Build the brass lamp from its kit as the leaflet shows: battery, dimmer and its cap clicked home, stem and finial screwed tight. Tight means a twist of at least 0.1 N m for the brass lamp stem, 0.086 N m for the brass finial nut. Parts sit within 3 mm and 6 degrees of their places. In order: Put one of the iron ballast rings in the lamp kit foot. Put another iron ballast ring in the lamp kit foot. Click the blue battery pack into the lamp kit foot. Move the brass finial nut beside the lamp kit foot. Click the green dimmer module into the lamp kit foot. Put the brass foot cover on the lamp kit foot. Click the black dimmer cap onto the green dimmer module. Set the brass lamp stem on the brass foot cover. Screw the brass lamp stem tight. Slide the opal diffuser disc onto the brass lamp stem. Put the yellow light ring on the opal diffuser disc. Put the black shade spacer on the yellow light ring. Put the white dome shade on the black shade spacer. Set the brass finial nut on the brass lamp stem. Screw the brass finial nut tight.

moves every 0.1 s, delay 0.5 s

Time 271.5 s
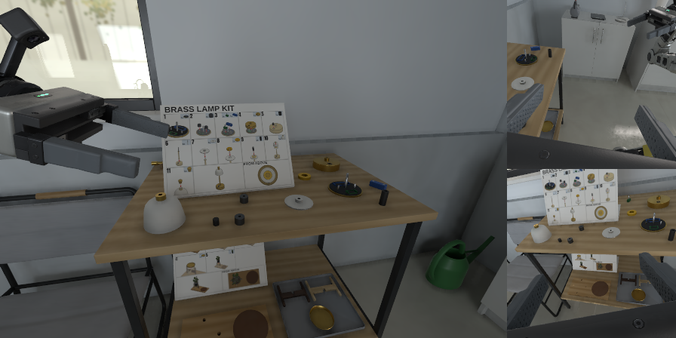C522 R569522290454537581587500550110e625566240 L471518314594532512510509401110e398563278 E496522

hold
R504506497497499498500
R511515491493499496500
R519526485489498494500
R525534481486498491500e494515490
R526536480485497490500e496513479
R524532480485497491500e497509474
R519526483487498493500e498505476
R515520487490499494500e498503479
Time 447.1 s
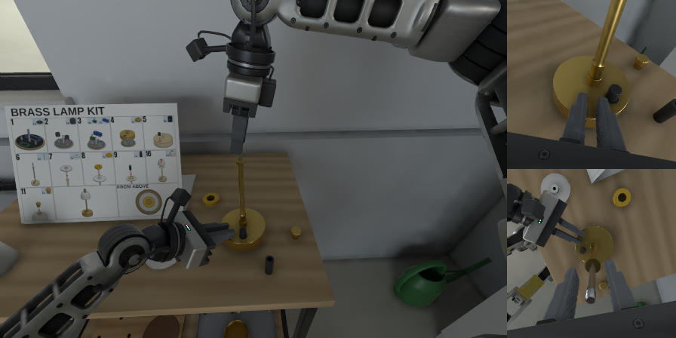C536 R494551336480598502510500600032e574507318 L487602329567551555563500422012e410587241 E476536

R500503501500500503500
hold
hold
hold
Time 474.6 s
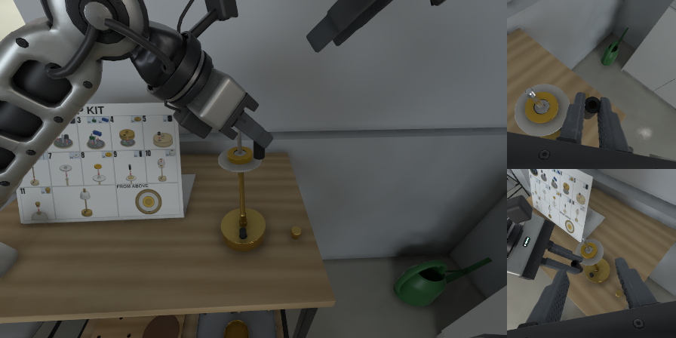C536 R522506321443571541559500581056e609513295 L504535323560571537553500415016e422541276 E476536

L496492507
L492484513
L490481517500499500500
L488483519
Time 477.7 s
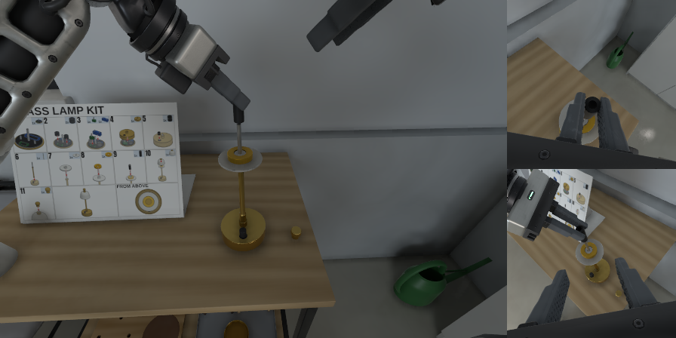C536 R522506321443571542559500581056e609513294 L497529336560571537553500415016e424536277 E476536

E564500
hold
hold
hold
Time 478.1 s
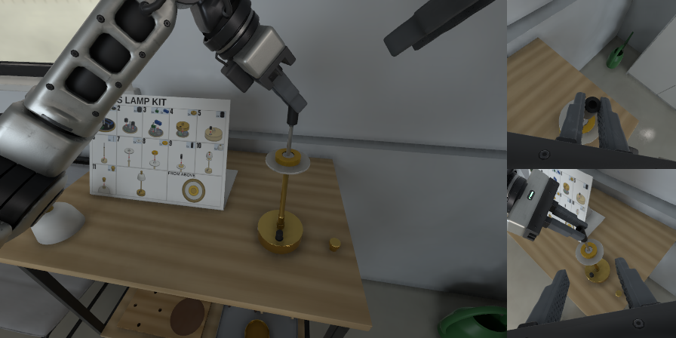C536 R546506313456571555578500563056e623513264 L525529333567571521529500404016e439536296 E491536

hold
hold
hold
L500507500
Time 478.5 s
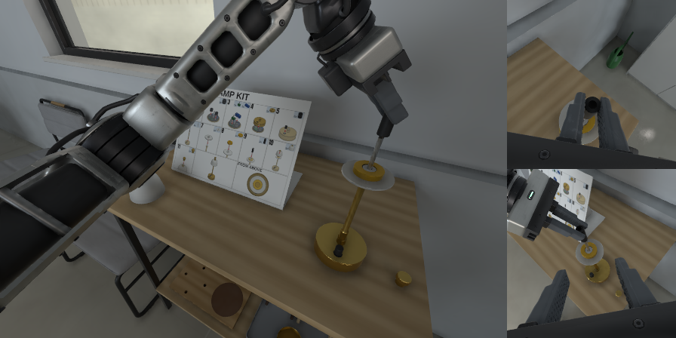C536 R567506297472571565592500539056e628513229 L553529323570571502503500400016e460536310 E507536

L500515500
L500520500
L500521500
L500521500
L500519500
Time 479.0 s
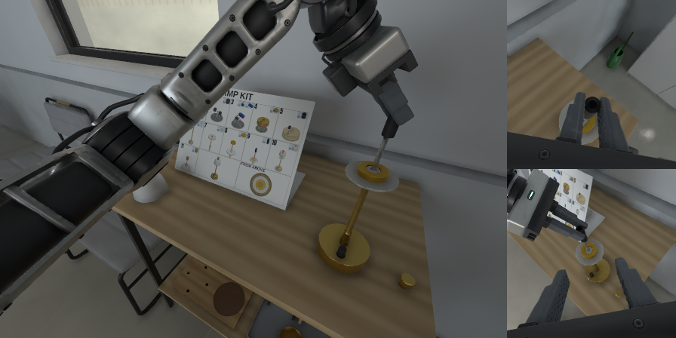C536 R568506297473571565592500539056e628513228 L554530322570571501502500400016e460537310 E507536

L500515500
L500513500
L500509500
L500507500500500500510
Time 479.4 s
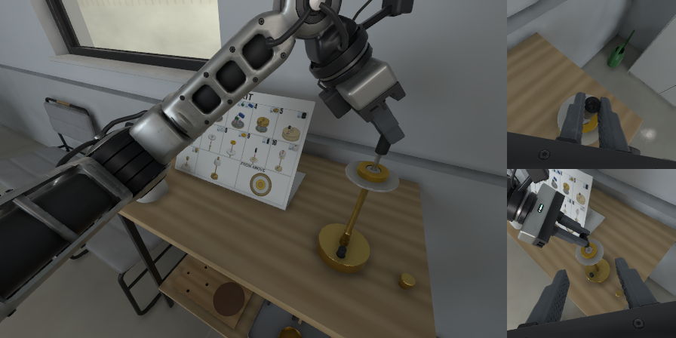C536 R568506297473571565592500539056e628513228 L554538322570571501502500400016e459542310 E507536

hold
hold
L500501500
hold
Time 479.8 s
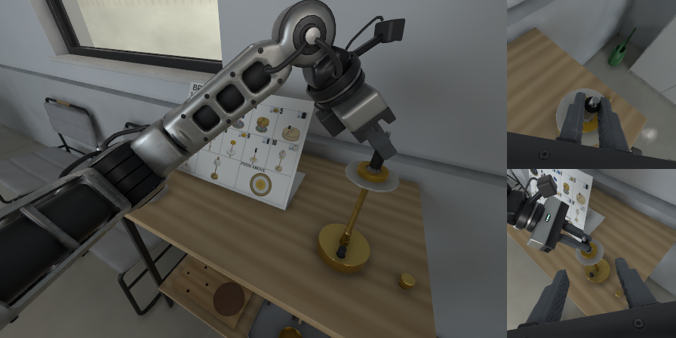C536 R568506297473571565592500539056e628513228 L554545322570571501502500400016e457547310 E507536

hold
L500498500
L500487500
L500475500
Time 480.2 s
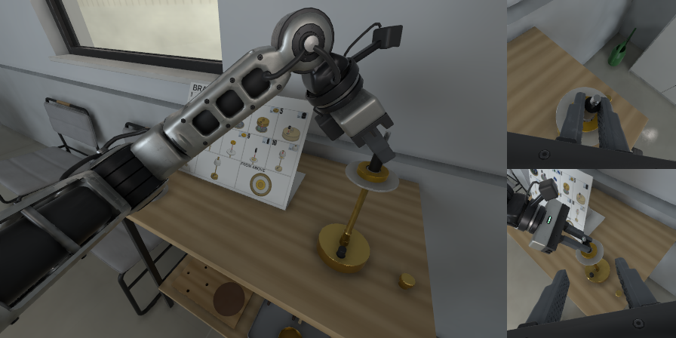C536 R568506297473571565592500539056e628513228 L554545322571571501502500400019e457547310 E507536

L499465500
L494463502500499500500
L481475508500497500500e492489502
L467491514500494500522
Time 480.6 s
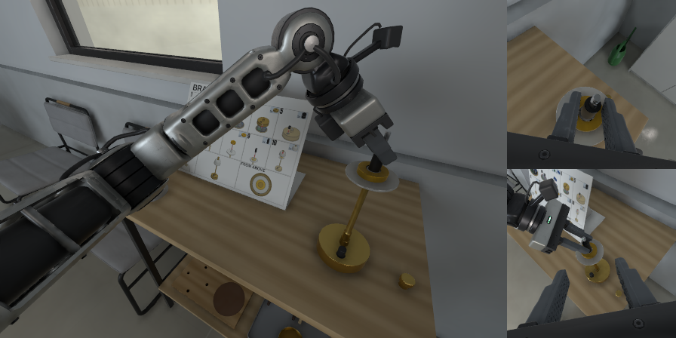C536 R568506297473571565592500539056e628513228 L554545322570571501502500400026e457547309 E507536

L456503519499493500500
L451508521500492500500
L450513521500492500500
L450515521500492500500
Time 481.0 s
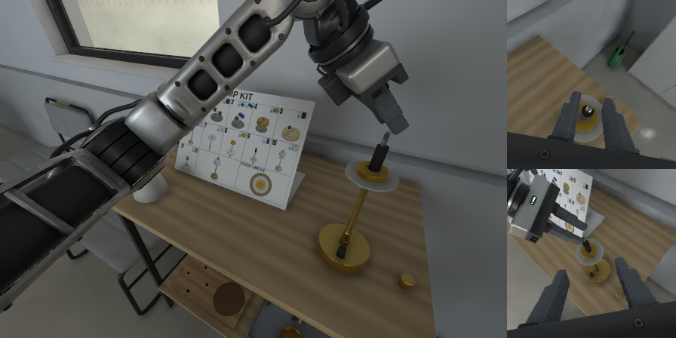C536 R568506297473571565592500539056e628513229 L550530324570571502504500400026e457538311 E507536

L450515521500492500500
L450516521500492500500e462517489
L451517520500492500500e465517487
L451519520500492501500e466516485
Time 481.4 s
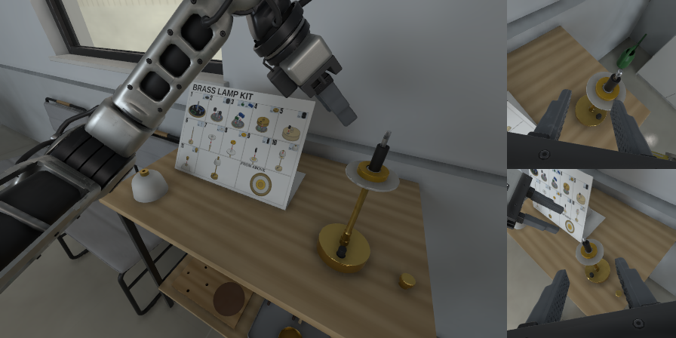C536 R568506297473571565592500539056e628513228 L530533332570571511515500401048e441543311 E507536

L451519521500492501500
L451519521499492500500
L452520520500492500500
L452521520500492500500
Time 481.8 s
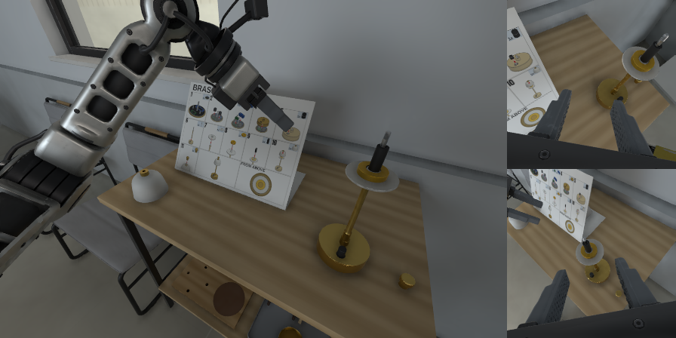C536 R568506297473571565592500539056e628513228 L512539340569570518525500403048e428548308 E507536

L452522520500492500500
L452523520500492500500
L453524519500492501500
L453524519500491501500
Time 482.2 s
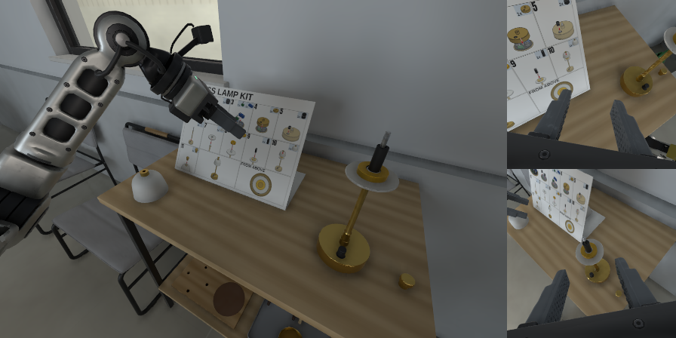C536 R568506297473571565592500539056e628513228 L488548350566571527538499408048e410556299 E507536

L453524519500491500500
L453525520500492500500
L453526520500492500500
L454526519500492500500
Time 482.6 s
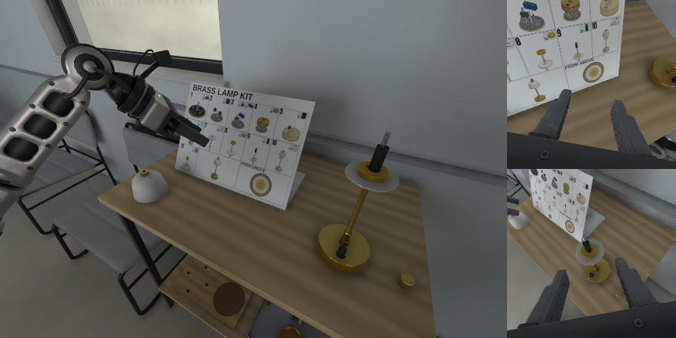C536 R568506297473571565592500539056e628513228 L470557357563570533547499412048e402558292 E507536

L455527518500492501500
L457527517500492501500
L463525515500493500500
L469523512500494500500
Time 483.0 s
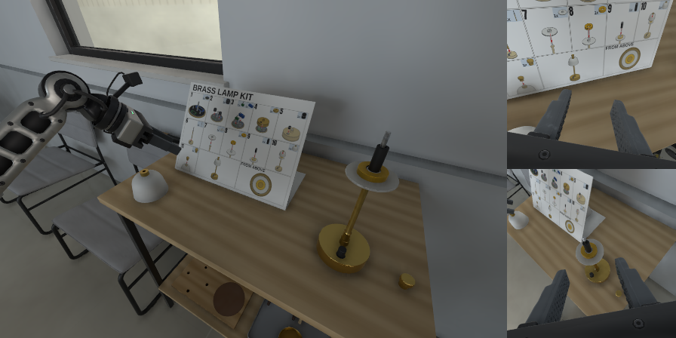C536 R568506297473571565592500539056e628513228 L450567365558571540558499418048e395560284 E507536

L478520509500495500500
L486517506500496501500
L493510503
L498504501
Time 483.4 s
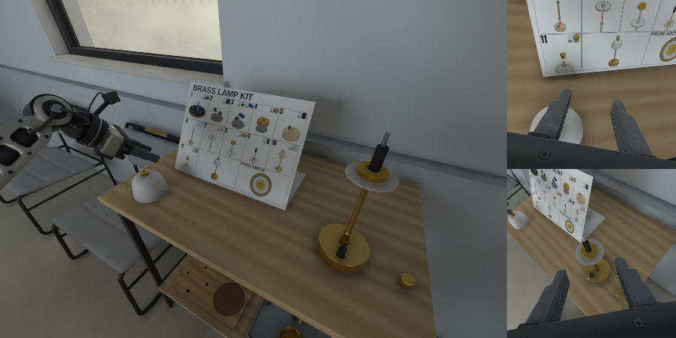C536 R568506297473571565592500539056e628513228 L432578373553571546566499425048e392561280 E507536

L500501500
hold
L500501500
L499507499501499500500
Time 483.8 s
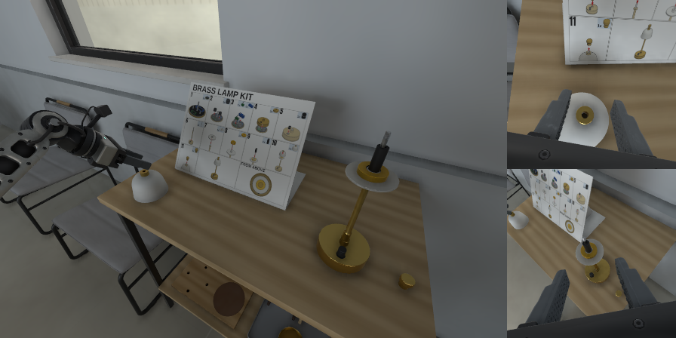C536 R568506297473571565592500539056e628513228 L423587376550571550571499430048e392562279 E507536

L498513498e501509495
L499514499e502509496
L500511500
L500506500
hold
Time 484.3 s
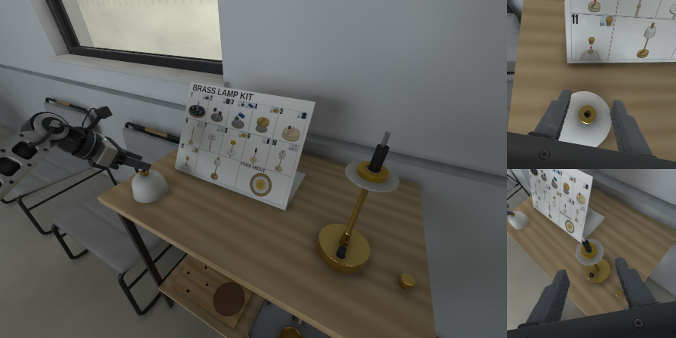C536 R568506297473571565592500539056e628513228 L423587376550571550571500430048e392563279 E507536

hold
L500500500500500500465
hold
hold
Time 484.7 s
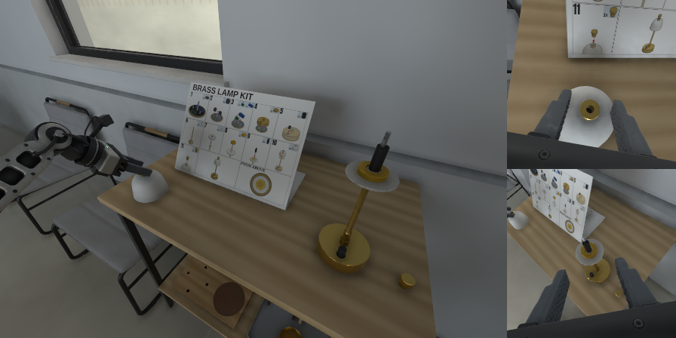C536 R568506297473571565592500539056e628513228 L423592376549571551572500430048e392565277 E507536

hold
hold
hold
L500498500
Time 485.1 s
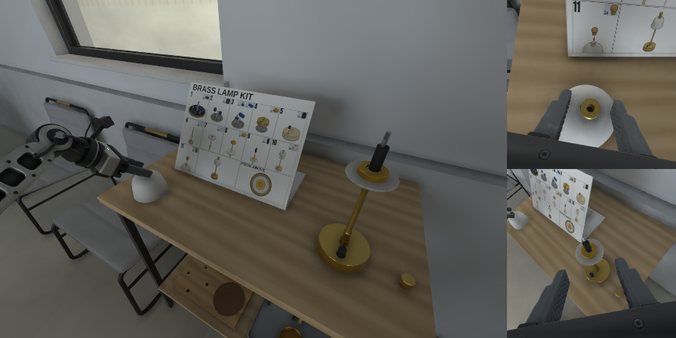C536 R568506297473571565592500539056e628513228 L423592376549571551572500430043e392565277 E507536

L501489500
L501476499
L502462499500502500500
L504453498500503499500
L507449497500503500500
L511449495500503500500
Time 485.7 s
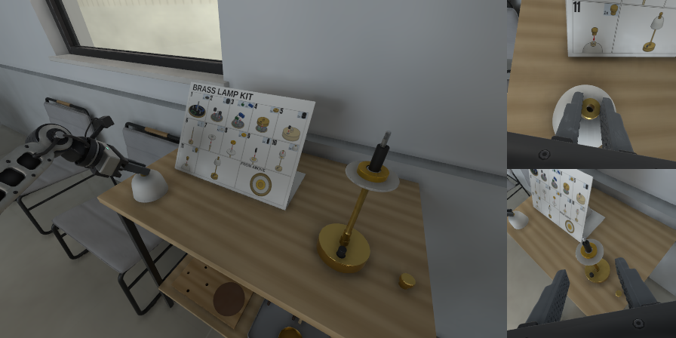C536 R568506297473571565592500539056e628513228 L423592376549571551572500430021e392565277 E507536

L516450494500503500500
L520452492500503500500
L525454490500503500500
L529457489500503500500
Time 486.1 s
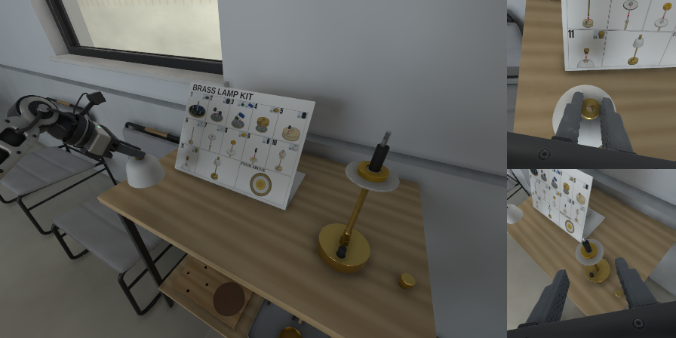C536 R568506297473571565592500539056e628513228 L424573375551571549570500428021e391558280 E507536

L533461487500503499500
L536465486500503499500
L540470484500503500500
L543473483500503500500
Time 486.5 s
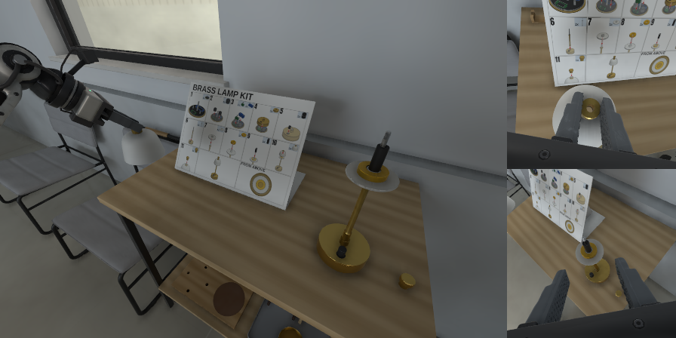C536 R568506297473571565592500539056e628513228 L431554372552571547567500426021e392553284 E507536

L545477482500504500500
L545479482500504500500e519493516
L546481482500503499500e522494517
L546482482500503499500
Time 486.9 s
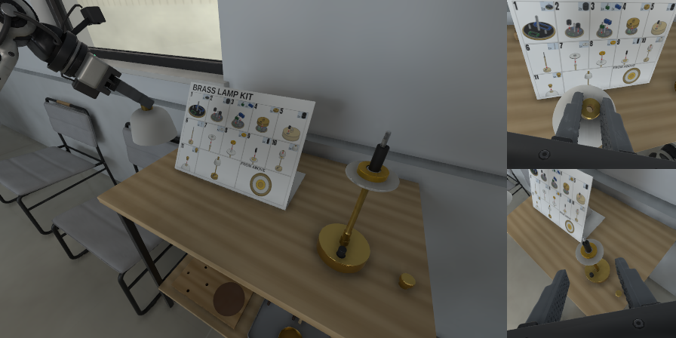C536 R568506297473571565592500539056e628513228 L448537366555571545563500423021e397546291 E507536

L547484481500503500500
L547484481500503500500
L548485481500503500500
L548486481500503500500
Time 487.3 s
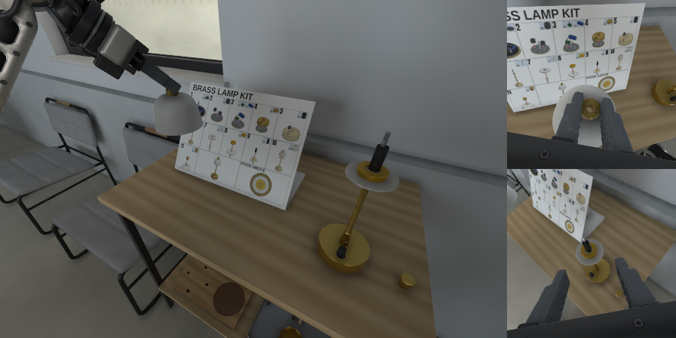C536 R568506297473571565592500539056e628513228 L467528358557571542560500420021e405543298 E507536

L548487481501503500500
L548488481501503499500
L548489481500503499500
L548489481500503500500
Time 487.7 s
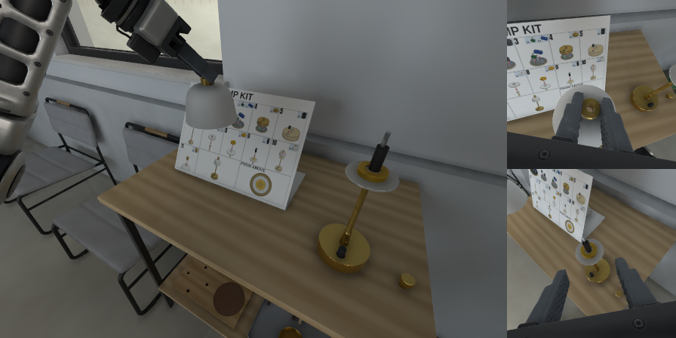C536 R568506297473571565592500539056e628513228 L484522351558571540557500418021e412539303 E507536

L547490482500503500500e537487506
L545492482500503500500
L540494484500503499500
L533494486
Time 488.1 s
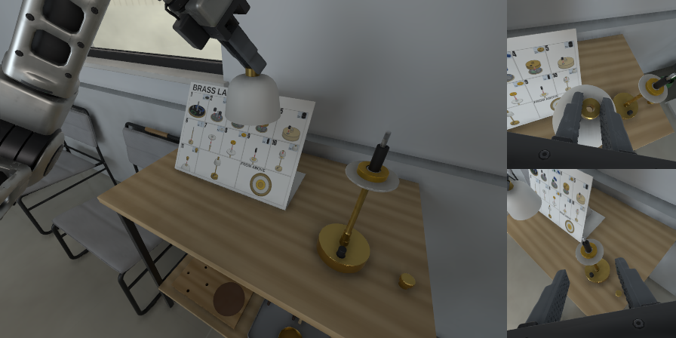C536 R568506297473571565592500539056e628513228 L505517343560570538553500415021e425533308 E507536

L519496492500501500500
L507498497
hold
hold
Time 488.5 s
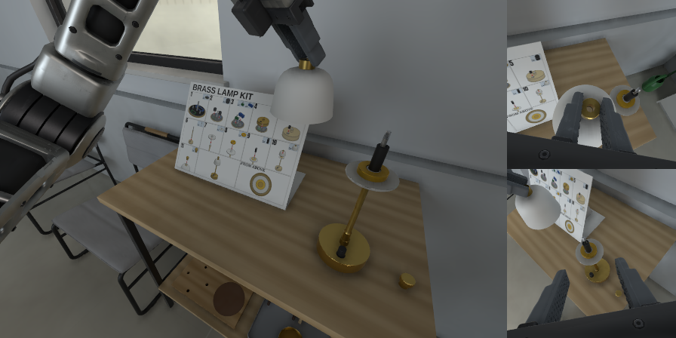C536 R568506297473571565592500538056e628513228 L525513335561571535549500413021e440527311 E507536

L512499495500501500500
L525499490500502500500
L537500485500503500500
L540501483500503499500
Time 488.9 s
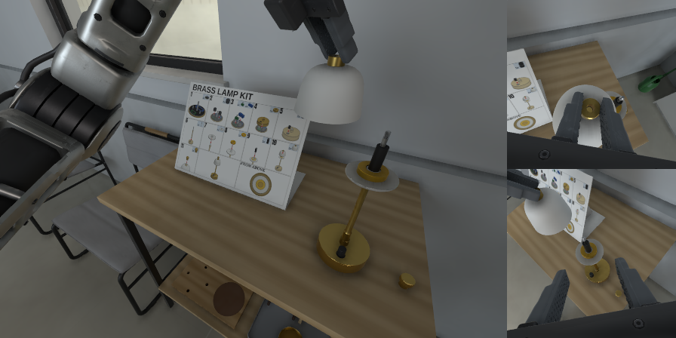C536 R568506297473571565592500539056e628513228 L532511332562571534548500412021e447524311 E507536

L535505485500502499500
L526510489501502500500
L516522493
L508531497e501523503
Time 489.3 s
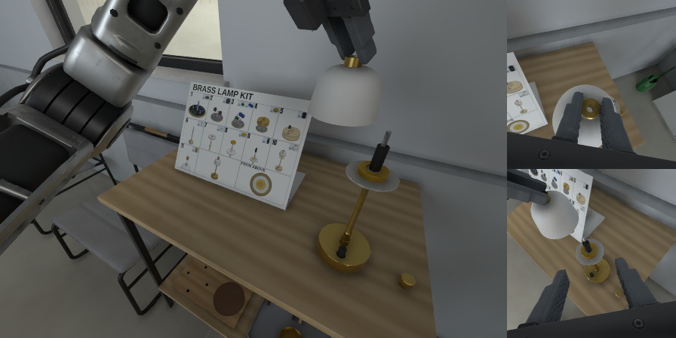C536 R568506297473571565592500539056e628513228 L539511329563571533546500411021e451523311 E507536

L503532499
L501527500
L500522500499500500500
L500515500
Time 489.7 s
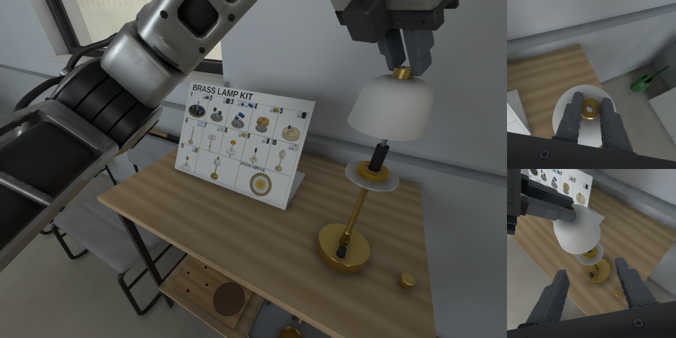C536 R568506297473571565592500539056e628513229 L553516324564571531543501410021e461523309 E507536

L499508500
hold
L500500500
hold
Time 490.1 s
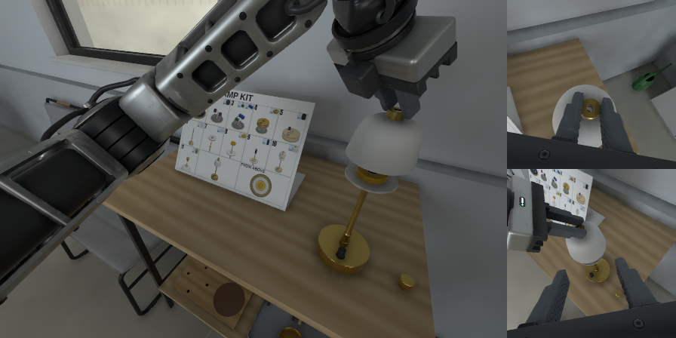C536 R568507297473571565592500539056e628514228 L554529323564570531543500410021e460533310 E507536

hold
L501501499
hold
L501503500
L500504500
L500505500
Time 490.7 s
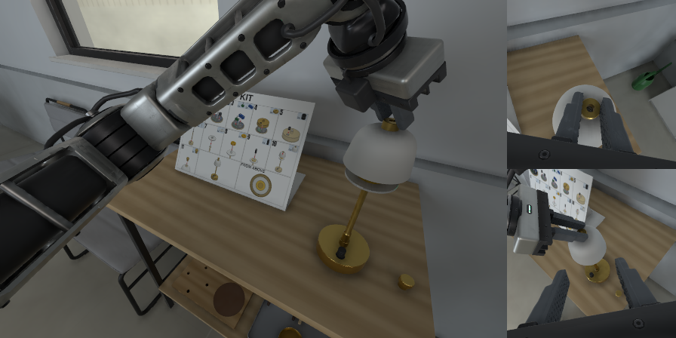C536 R568507297473571565592500539056e628514228 L553531323564571530543500410021e459534310 E507536

L500505500
L500506500
L500506500
L500505500
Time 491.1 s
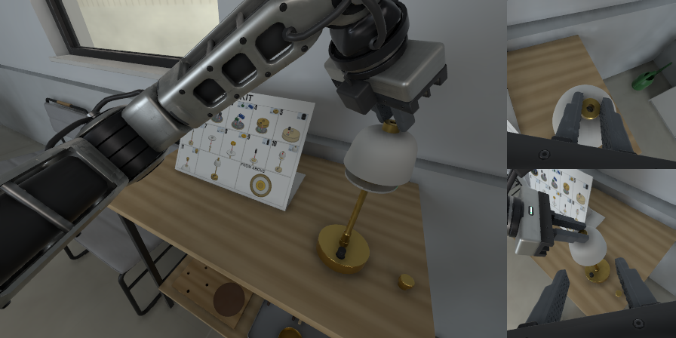C536 R568507297473571565592500539056e628514228 L554532323564571530543500410021e460534310 E507536

L500505500
L500505500
L500505500
L500505500
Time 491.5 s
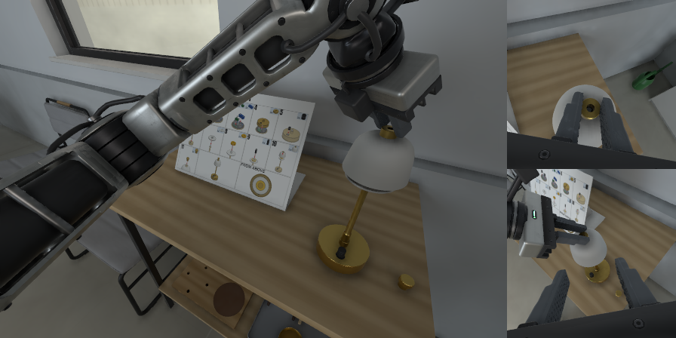C536 R568507297473571565592500539056e628514228 L554535323564571530543500410021e459536310 E507536

L500506500
L500505500
L500504500
hold
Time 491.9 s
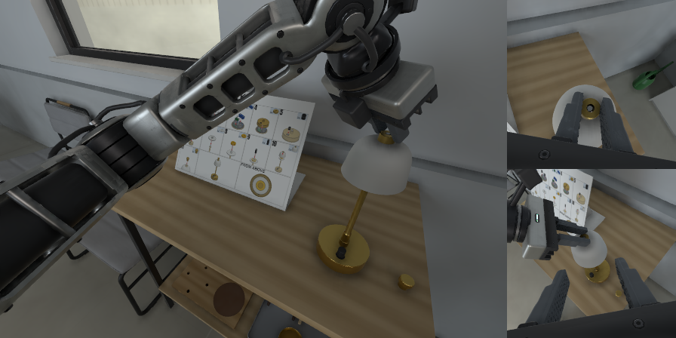C536 R568507297473571565592500539056e628514228 L554537323564571531543500410021e458538310 E507536

L500502500
L500502500500500501500
hold
E498500
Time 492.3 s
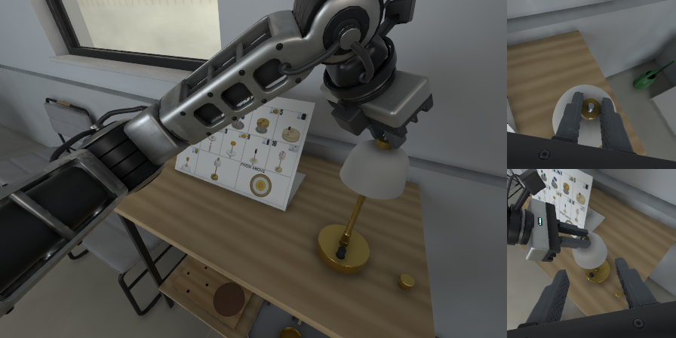C536 R568507297473571565592500539056e628514228 L554539323564571531543500410021e458539310 E507536

E482500
E452500
E418500
E391501
E380501
E387501
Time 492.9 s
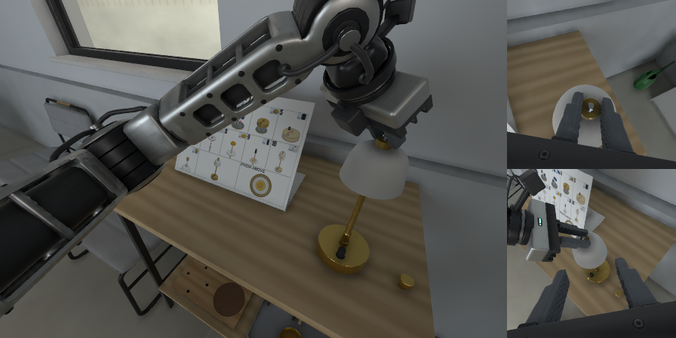C536 R568507297473571565592500539056e628514228 L554539323564570531543500410021e458539310 E507536

E412501
hold
hold
hold
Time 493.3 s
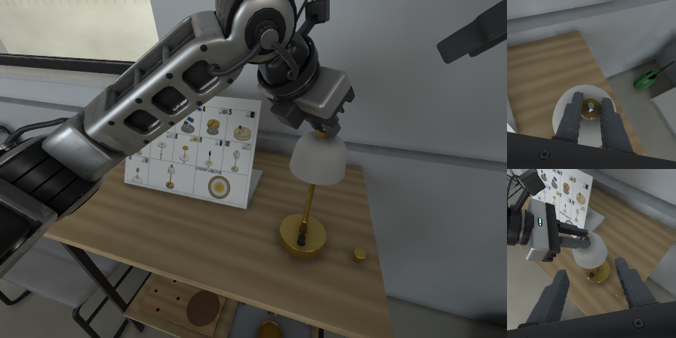C536 R546507312456571555578500562056e623514263 L525539334553570547566500425021e437539295 E491536

hold
hold
hold
hold
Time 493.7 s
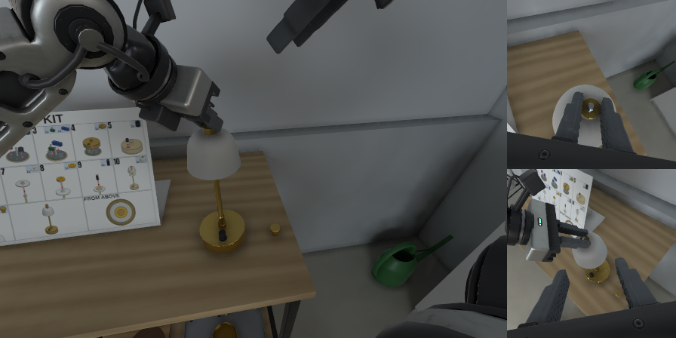C536 R507507324437571532546500589056e598514310 L479539335529570565591500459021e414539263 E467536

L500500500500500500500
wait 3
R499511503499494498494 L500500500500500500511
R499523506498488495500 L500499500
R500534510497482492500 L500491501
R500540510497478490500 L499482500
R500544510498477489500 L492478494
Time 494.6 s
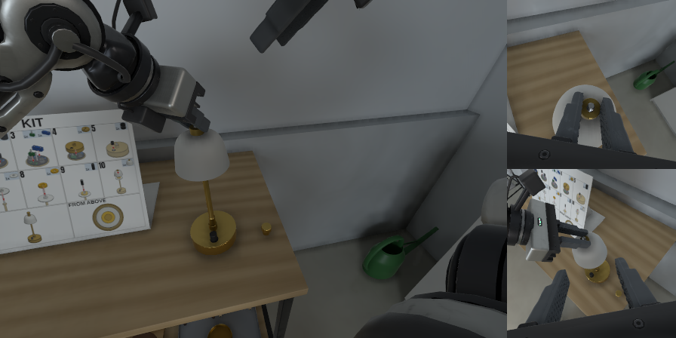C536 R506507324437571531544500590056e596513312 L478539334528570565592500461021e414539262 E466536

R501545510499477489500 L481480488
R501545509500476489500 L470483480
R501545508501476489500 L463486475499500500500
R502545506502476489500e493501507 L459488473
